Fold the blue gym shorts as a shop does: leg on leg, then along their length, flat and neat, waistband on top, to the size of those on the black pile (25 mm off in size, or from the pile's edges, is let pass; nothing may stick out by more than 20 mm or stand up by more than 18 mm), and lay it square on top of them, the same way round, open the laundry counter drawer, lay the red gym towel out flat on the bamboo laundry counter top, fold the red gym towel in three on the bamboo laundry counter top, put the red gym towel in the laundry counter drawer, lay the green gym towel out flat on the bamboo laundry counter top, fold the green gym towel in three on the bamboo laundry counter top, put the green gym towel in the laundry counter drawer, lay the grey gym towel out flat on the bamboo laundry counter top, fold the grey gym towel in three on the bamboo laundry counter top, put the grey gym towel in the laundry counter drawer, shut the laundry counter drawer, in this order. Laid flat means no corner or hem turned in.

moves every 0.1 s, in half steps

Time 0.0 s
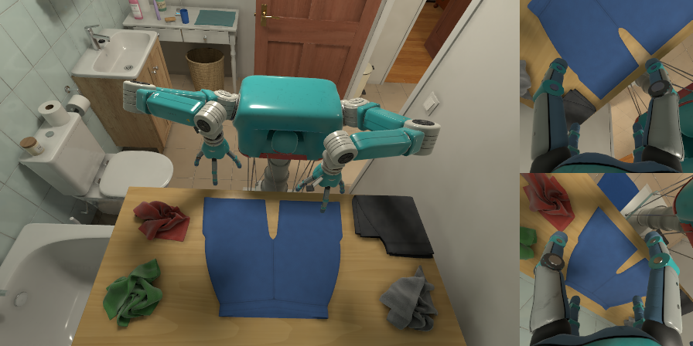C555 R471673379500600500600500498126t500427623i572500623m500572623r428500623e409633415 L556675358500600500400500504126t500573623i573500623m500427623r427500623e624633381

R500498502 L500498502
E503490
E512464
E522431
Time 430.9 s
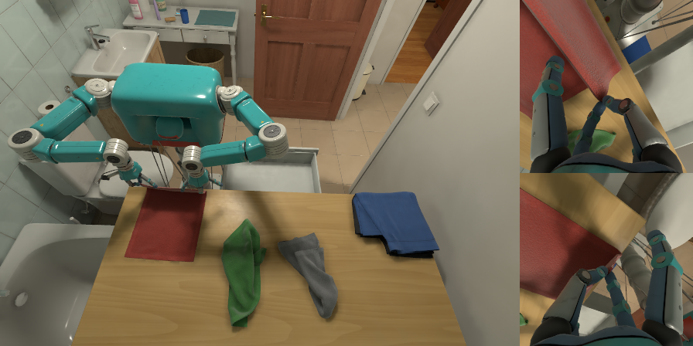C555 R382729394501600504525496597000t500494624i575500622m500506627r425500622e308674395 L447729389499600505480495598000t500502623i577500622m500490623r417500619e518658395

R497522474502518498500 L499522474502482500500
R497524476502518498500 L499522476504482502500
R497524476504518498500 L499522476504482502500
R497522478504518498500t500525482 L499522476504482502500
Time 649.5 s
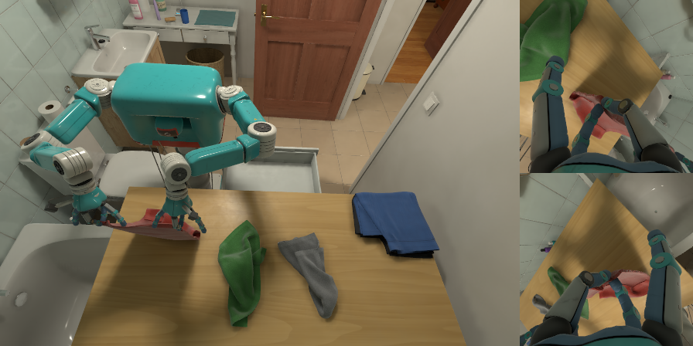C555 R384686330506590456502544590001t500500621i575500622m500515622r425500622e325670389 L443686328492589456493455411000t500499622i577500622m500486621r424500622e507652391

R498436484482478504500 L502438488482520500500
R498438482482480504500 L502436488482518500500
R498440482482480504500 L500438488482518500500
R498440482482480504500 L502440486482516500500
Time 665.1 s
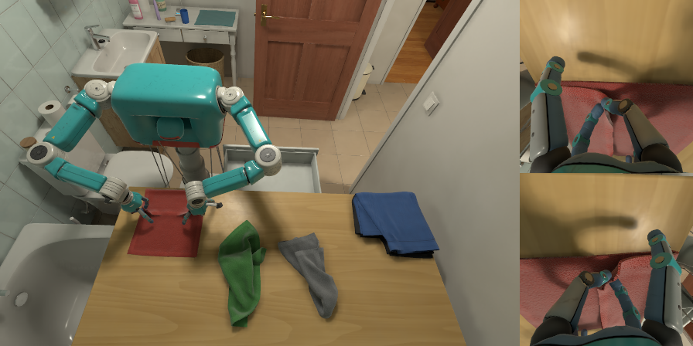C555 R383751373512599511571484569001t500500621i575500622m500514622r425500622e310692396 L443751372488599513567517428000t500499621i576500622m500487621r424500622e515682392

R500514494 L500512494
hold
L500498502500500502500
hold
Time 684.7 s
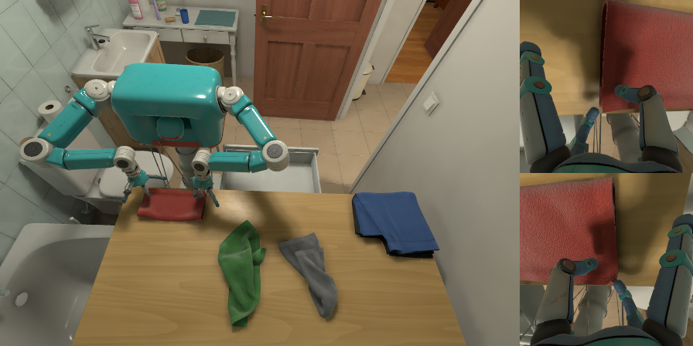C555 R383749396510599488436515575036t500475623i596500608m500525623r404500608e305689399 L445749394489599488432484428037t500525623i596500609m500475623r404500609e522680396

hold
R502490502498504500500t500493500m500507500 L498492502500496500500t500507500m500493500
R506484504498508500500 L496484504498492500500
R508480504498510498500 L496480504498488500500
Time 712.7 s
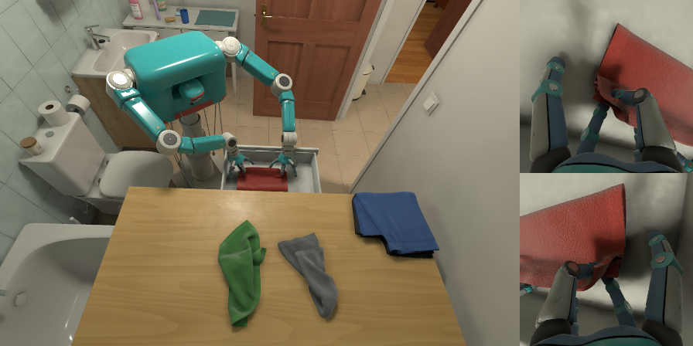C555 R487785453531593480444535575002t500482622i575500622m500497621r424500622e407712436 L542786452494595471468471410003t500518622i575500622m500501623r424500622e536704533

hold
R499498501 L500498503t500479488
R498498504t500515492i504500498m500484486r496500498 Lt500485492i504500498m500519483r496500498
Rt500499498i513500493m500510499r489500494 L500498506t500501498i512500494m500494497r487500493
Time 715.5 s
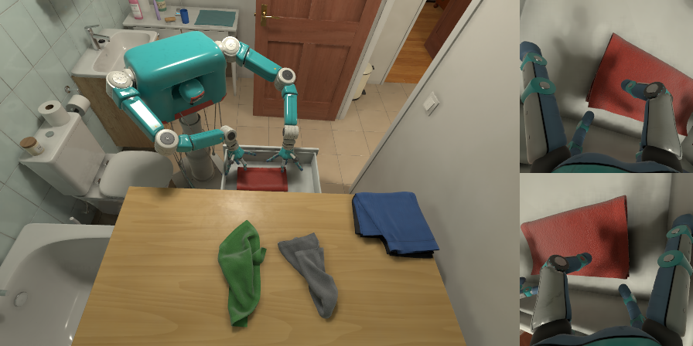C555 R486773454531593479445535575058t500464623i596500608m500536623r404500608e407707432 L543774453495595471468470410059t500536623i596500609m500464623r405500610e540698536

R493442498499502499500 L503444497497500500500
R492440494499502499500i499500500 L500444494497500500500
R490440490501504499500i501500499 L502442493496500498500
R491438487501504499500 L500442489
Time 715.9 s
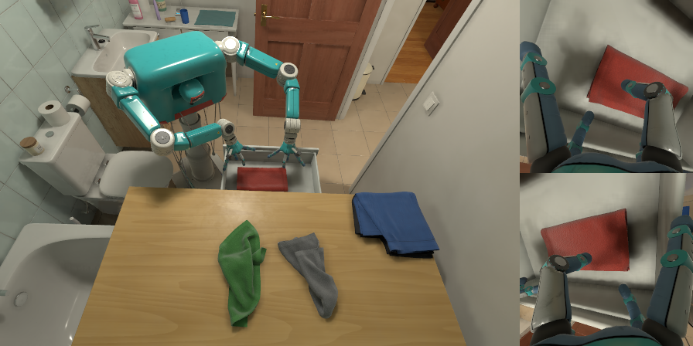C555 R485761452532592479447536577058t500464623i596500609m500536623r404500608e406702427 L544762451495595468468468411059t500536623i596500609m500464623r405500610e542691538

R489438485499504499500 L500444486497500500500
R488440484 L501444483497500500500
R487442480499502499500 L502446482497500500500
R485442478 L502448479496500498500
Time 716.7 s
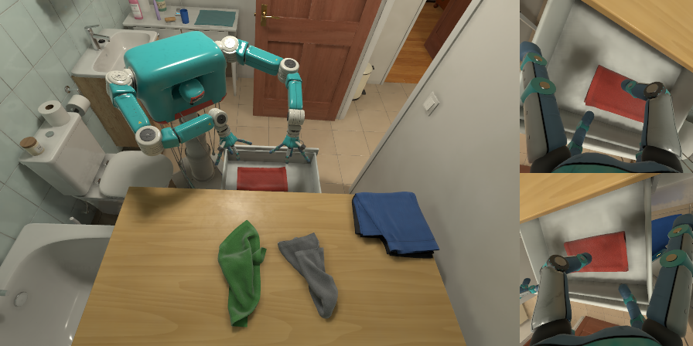C555 R479737442532592476450538578058t500464623i597500608m500536623r404500608e400689418 L544741441496593464467465412059t500536623i596500609m500464623r405500610e542682533

R487458477 L501466477497500500500
R488464478499502499500 L501470480
R493480487 L500482489499500499500
R497492497
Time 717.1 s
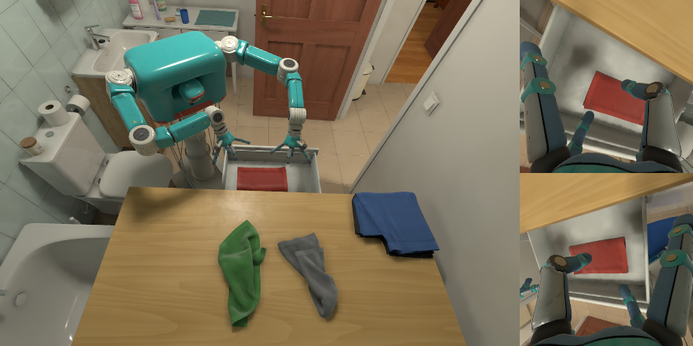C555 R477732438533591476451538578058t500464623i597500608m500536623r404500608e396685415 L545737438496593463467464413059t500536623i596500609m500464623r405500610e540680530

hold
hold
B500500499
B500500494
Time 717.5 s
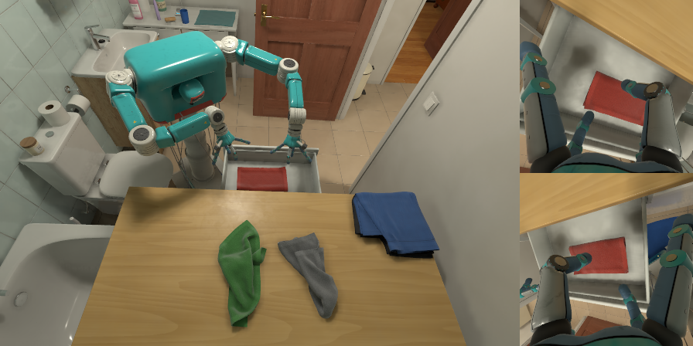C555 R477732438533591476451538578058t500464623i597500608m500536623r404500608e396685415 L545737438496593463467464413059t500536623i596500609m500464623r405500610e541680530

B500500482
B500500468
L496496499 B500499456
R497498500 B500497448
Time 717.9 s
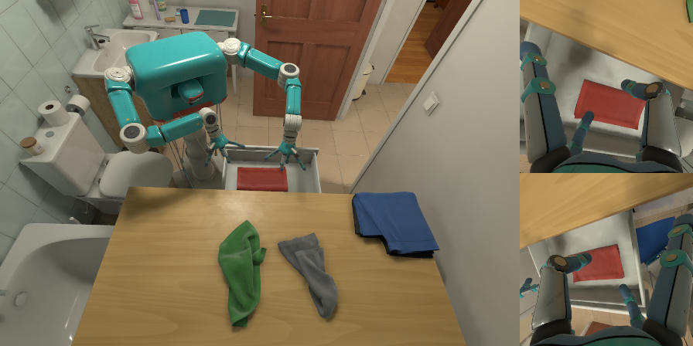C555 R468732432530591472460539583058t500464623i597500608m500536623r404500608e388685417 L535737424492593463458464417059t500536623i596500609m500464623r405500610e541681519

L497498497 B500496440
R498498499 B500494434
R498498499 B500491429
R498498499500502500500 L498498499 B500489428
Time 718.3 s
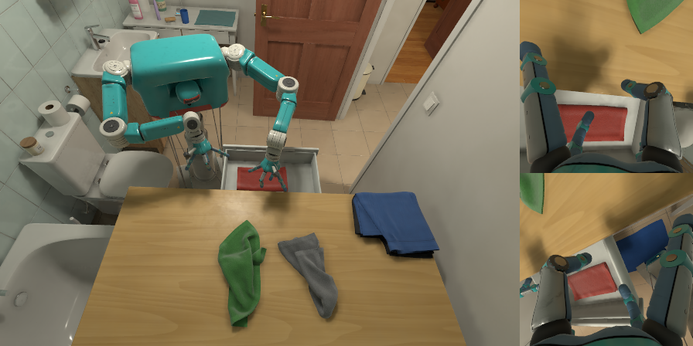C555 R448732422524591466478539590058t500464623i597500608m500536623r404500608e367685423 L512737400485593466441464427059t500536623i596500609m500464623r405500610e538680493

B500486430
B499483434
B498480442
B497477446
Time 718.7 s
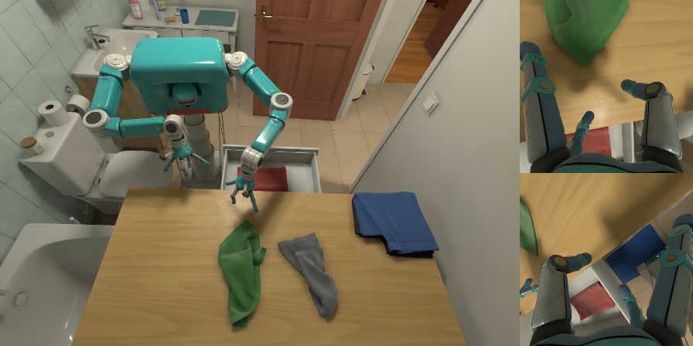C555 R427732415516591462498539592058t500464623i597500608m500536623r404500608e347685434 L485737380478593470428464441059t500536623i596500609m500464623r405500610e529681464

B496475451
L500498500 B496473459
B496471465
L501496504 B497469477
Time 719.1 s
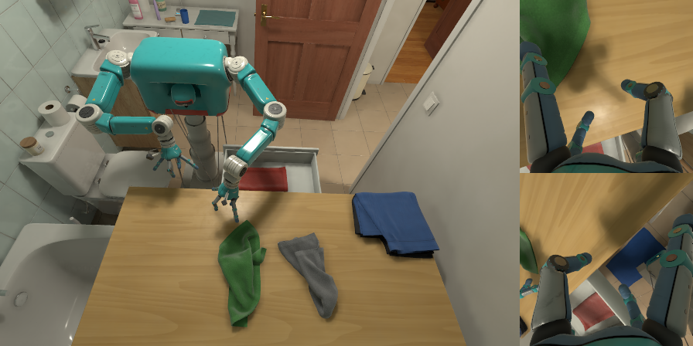C555 R416732413512591461508538592058t500464623i597500608m500536623r404500608e338685442 L470737372475593472422464449059t500536623i596500609m500464623r405500610e522680450

R502496502500498500500 B497468487
hold
hold
hold
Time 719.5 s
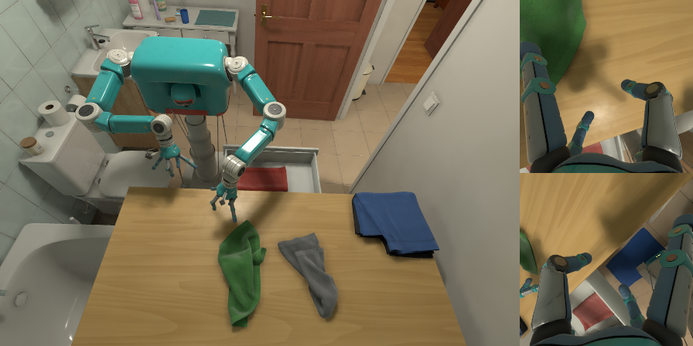C555 R416732414512591461508538592058t500464623i597500608m500536623r404500608e337685443 L469737373475593472421464450059t500536623i596500609m500464623r405500610e521680449

L500498500
hold
hold
R501496504
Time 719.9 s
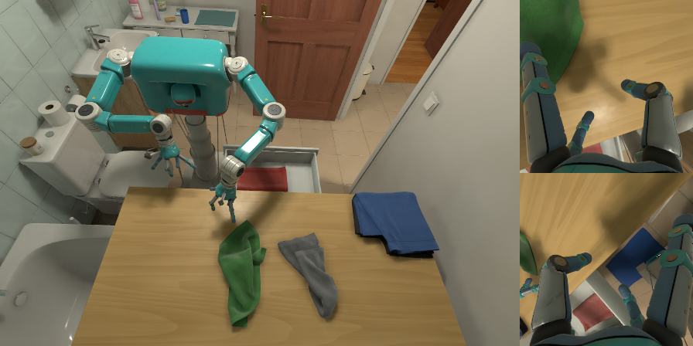C555 R415732414511591461509538592058t500464623i597500608m500536623r404500608e336685444 L468737373475593473421464451059t500536623i596500609m500464623r405500610e521680448

hold
hold
B501500500
B509500499
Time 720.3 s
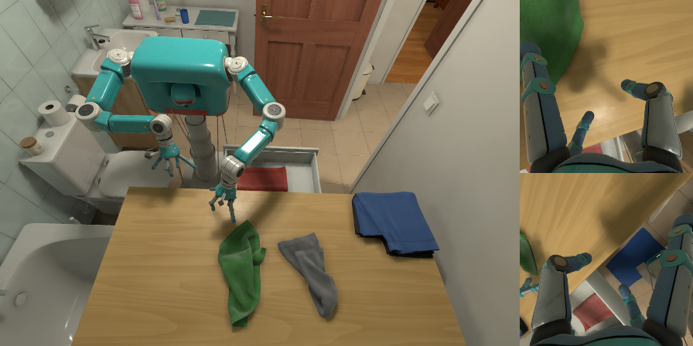C555 R415732414511591461509538592058t500464623i597500608m500536623r404500608e336685444 L468737372475593473421464451059t500536623i596500609m500464623r405500610e521680448

B524500496
B538500498
B546502504
B546502501
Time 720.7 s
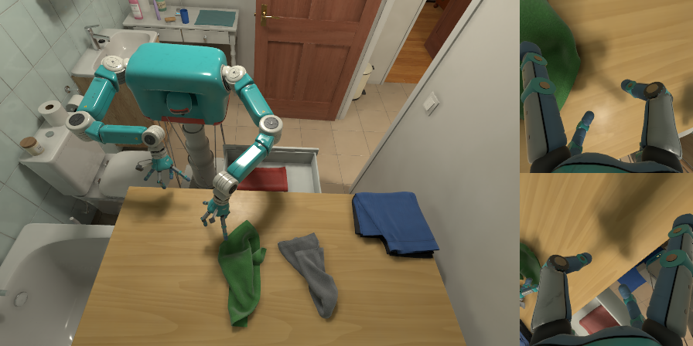C555 R411732396510591461512538592058t500464623i597500608m500536623r404500608e333685432 L463737353474593474420464453059t500536623i596500609m500464623r405500610e517680430

B540502498
B528502497
B514502498
B514502500
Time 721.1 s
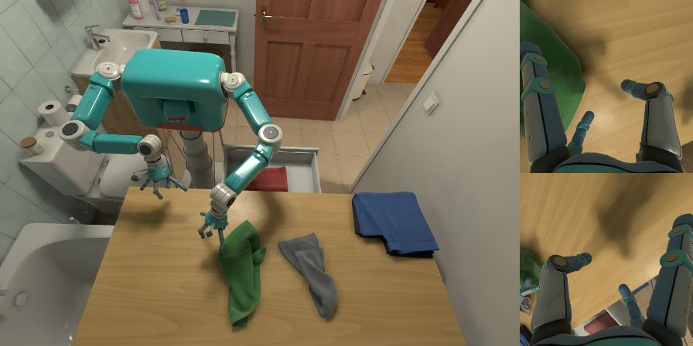C555 R410732386510591461512538592058t500464623i597500608m500536623r404500608e332685420 L461737343474593474419464453059t500536623i596500609m500464623r405500610e517680418

B527502503
B539502507
B546502509
B546502510
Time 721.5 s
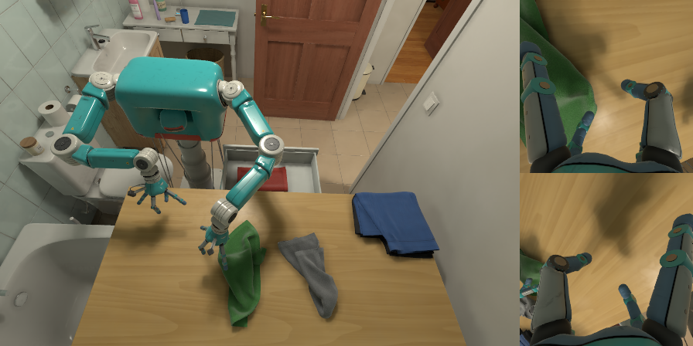C555 R412732367511591461509538592058t500464623i597500608m500536623r404500608e333685402 L465738326475593473421464450059t500536623i596500609m500464623r405500610e517681404

B539502506
B526503499
hold
hold
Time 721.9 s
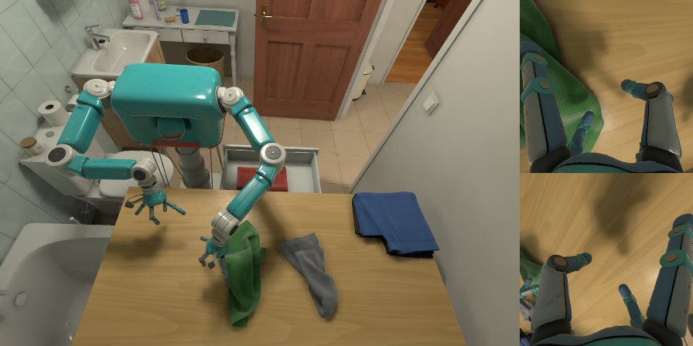C555 R412732359511591461509538592058t500464623i597500608m500536623r404500608e333685390 L465737318475593473421464450059t500536623i596500609m500464623r405500610e518680394

hold
hold
hold
hold
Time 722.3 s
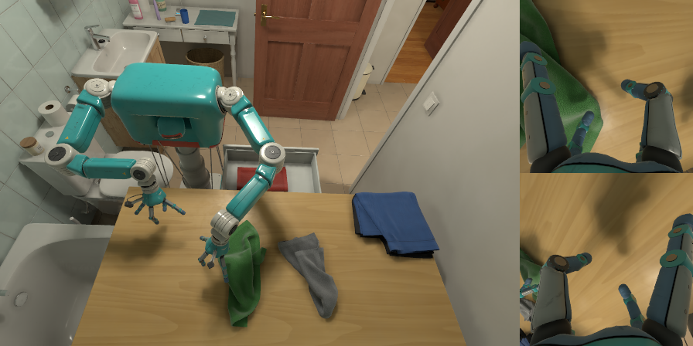C555 R412732359511591461509538592058t500464623i597500608m500536623r404500608e333685390 L465737318475593473421464450059t500536623i596500609m500464623r405500610e518680394

hold
hold
hold
hold
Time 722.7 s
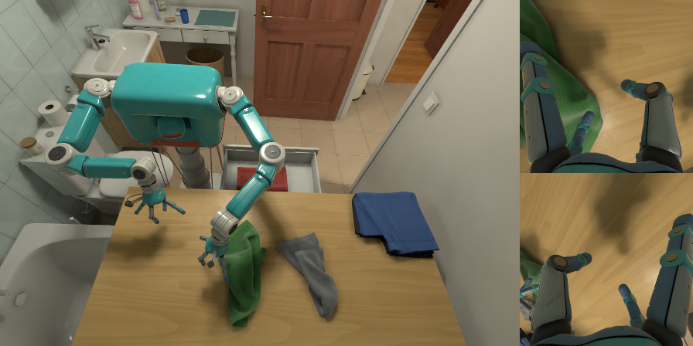C555 R412732359512591461509538592058t500464623i597500608m500536623r404500608e333685390 L465737318475593473421464450059t500536623i596500609m500464623r405500610e518680394

B500500500 E504499
E523495
E550490
E571486
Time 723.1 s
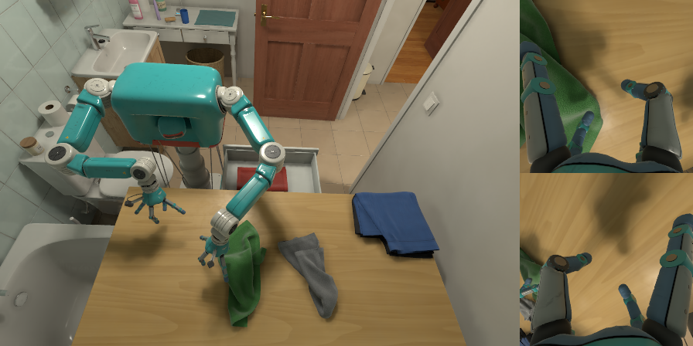C555 R412732359512591461509538592058t500464623i597500608m500536623r404500608e333685390 L465737318475593473421464450059t500536623i596500609m500464623r405500610e518680394

E573485
E552490
hold
hold
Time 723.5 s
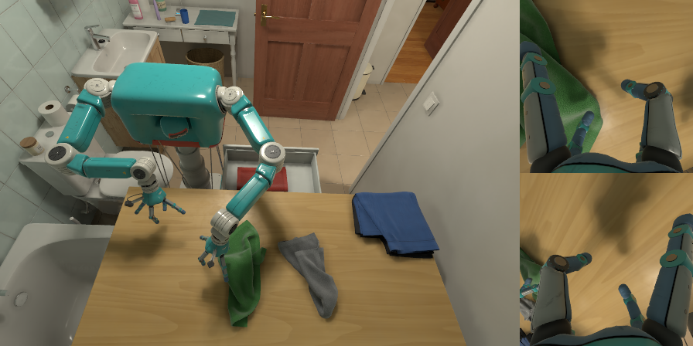C555 R412732360512591461509538592058t500464623i597500608m500536623r404500608e333685390 L465737318475593473421464450059t500536623i596500609m500464623r405500610e518680394

hold
hold
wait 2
R495496501t500503500m500497500 L502494508499508497500t500497500m500503500r498500498
R487494502501500498500t500505500m500495500 L506494513499514495500t500495500m500505500
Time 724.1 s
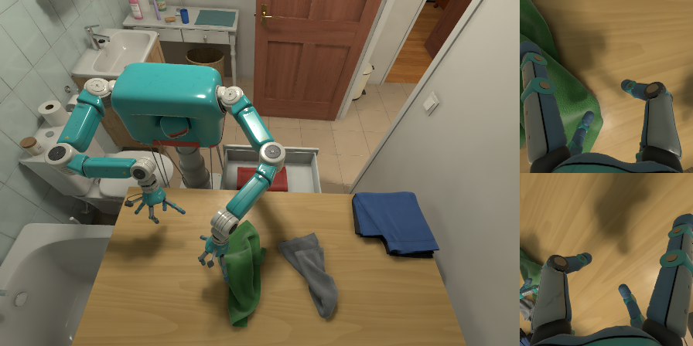C555 R412732360512591461509538592058t500464623i597500608m500536623r404500608e333685390 L465737318475593473421464451059t500536623i596500609m500464623r405500610e518680394

R483492502 L509492517498516492500t500495500
R483492502501500498500t500505500m500496500 L508492518498520492500t500495500m500505500r498500498
R483492502t500505500m500496500 L510492519498522492500t500495500m500505500
R481492501501502498500m500496500 L511494520498520492500m500505500
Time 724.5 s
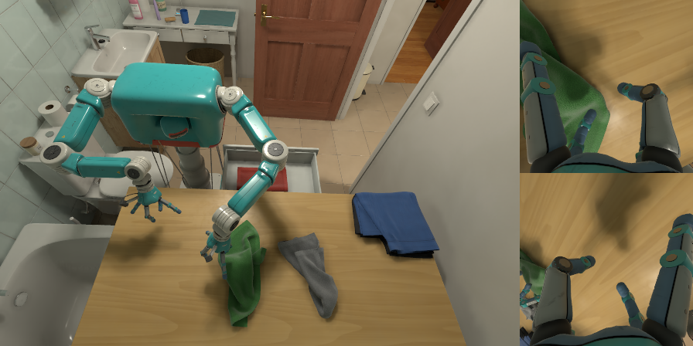C555 R408730359513591462509538592046t500471623i597500608m500530623r404500608e329685390 L467736322477594475412469465046t500529623i596500609m500470623r406500611e521679396

R480492502i499500501m500496499 L511494520499522490500t500494498m500508498r498500498
R478492502503500499500t500509497i497500503m500486496r503500503 L510494522499524490500t500499500m500502500
R477492501504500498500t500503499i499500500m500496499r500500501 L510494522499524490500r497500497
R477490501t500510496i498500502m500486495r503500503 L512496523497524489500
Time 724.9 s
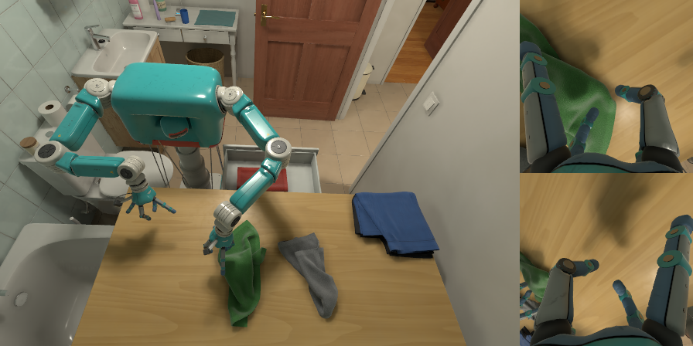C555 R403729359514592463511536593030t500478621i595500610m500521621r405500609e324684391 L470735327479595478405475482038t500526623i596500609m500474623r406500611e523677397

R476490502501502498500t500495502i501500499m500505502r499500499 L512494523497526489500
R474492501501502498500i503500497 L514494524497526489500
R472492500502500497500i503500497 L514494524497526489500
R471492502 L513496526498528487500
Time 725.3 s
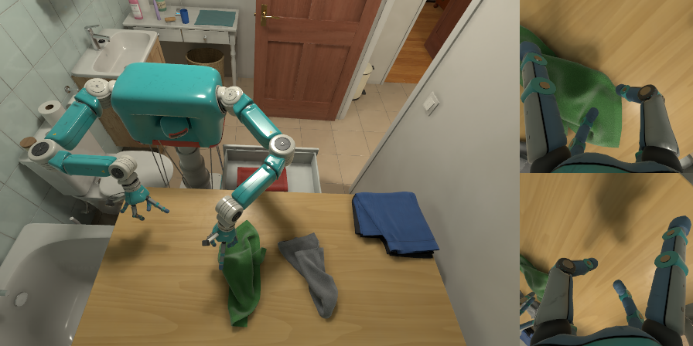C555 R397728359515592464512534593037t500474623i594500610m500525622r405500610e318684393 L473734331483596479401483502039t500527623i596500609m500474623r406500611e527676400

R469490501503502499500i503500497m500502501r498500498 L513496526498530487500
R471490502503502499500 L516496525497528489500
R469492501502500497500 L516496528498528487500
R468492500502500497500 L516496528498530487500
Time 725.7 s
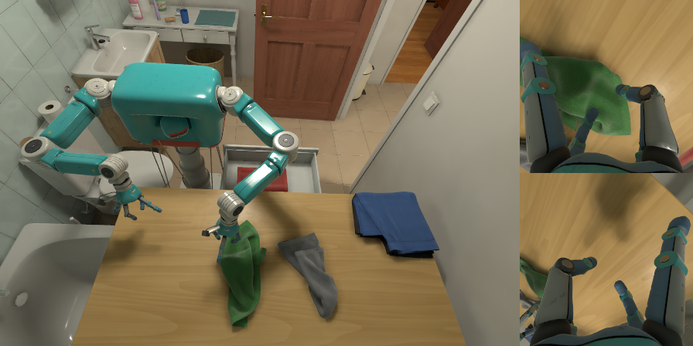C555 R391727359516592466513532594040t500473623i594500611m500527623r406500610e311683395 L476734337488597480403493523039t500527623i596500609m500474623r406500611e530674402

R468492500 L513496526498530487500
R468492500501502498500 L515498527498530487500
R465492501505502496500 L516498528499532490500
R465492501507502492500 L518498529500532491500
